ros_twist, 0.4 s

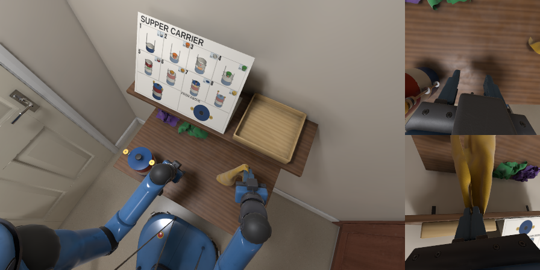R 512 -135 331, 74 25 -62, -37 92 -7, 5. L 438 138 133, 33 0 -94, -17 -98 -6, 50. Base. Camera 293 -51 1037, 36 17 -92, 47 -88 2

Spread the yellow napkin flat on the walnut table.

right_twist: {linear: {x: 0.019, y: 0.040, z: 0.140}, angular: {x: 0.23, y: -0.22, z: -0.14}}
right_gripper: {position: 0.003}
left_twist: {linear: {x: 0.000, y: 0.000, z: 0.000}, angular: {x: 0.00, y: 0.00, z: 0.00}}
left_gripper: {position: 0.050}
cmd_vel: {linear: {x: 0.000, y: 0.000}, angular: {z: 0.000}}
